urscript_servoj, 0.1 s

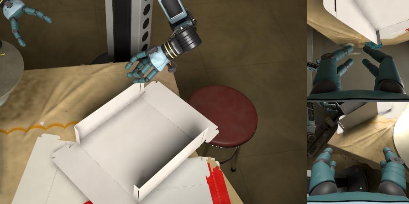R joints 18 34 -22 117 88 -78 68, 408 -42 901, -1 85 -52, 89 -23 -39, 112, tips 19 -66 131, 19 66 131, -19 66 131, -19 -66 131. L joints -19 22 54 127 -94 97 35, 361 377 917, 62 -53 -58, 70 71 10, 22, tips 19 19 132, 19 -19 131, -19 -19 131, -19 19 131. Torso joints 628. Camera 1029 861 1849, -52 -31 -80, -57 82 6
servoj([0.3147, 0.5874, -0.3771, 2.0339, 1.5374, -1.3593, 1.1914]) # right
rq_move(0) # right
set_thumb([0.019, -0.066, 0.131]) # right
set_index([0.019, 0.066, 0.131]) # right
set_middle([-0.019, 0.066, 0.131]) # right
set_ring([-0.019, -0.066, 0.131]) # right
servoj([-0.3305, 0.3814, 0.9461, 2.2247, -1.6387, 1.6886, 0.6124]) # left
rq_move(205) # left
set_thumb([0.019, 0.019, 0.132]) # left
set_index([0.019, -0.019, 0.131]) # left
set_middle([-0.019, -0.019, 0.131]) # left
set_ring([-0.019, 0.019, 0.131]) # left
set_torso([0.628])

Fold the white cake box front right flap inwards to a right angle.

servoj([0.3142, 0.5870, -0.3780, 2.0324, 1.5355, -1.3582, 1.1904]) # right
servoj([-0.4879, 0.2268, 1.0717, 2.3041, -1.5867, 1.6891, 0.5948]) # left
